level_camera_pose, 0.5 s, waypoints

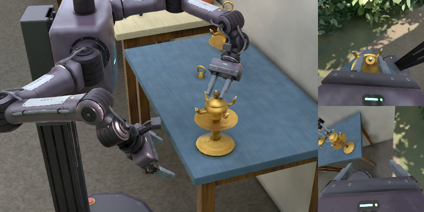R -26 846 1045, 57 73 38, 26 28 -92, 110. L 158 895 1445, -42 61 -67, -84 0 54, 41. Base. Camera 1910, -2 54 84, 100 4 0
R494712511557573538526528408110 L540724611458561433416500554041 B500500500

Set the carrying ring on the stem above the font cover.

R506712522550570550548525416053 L544720628466561429410500544032
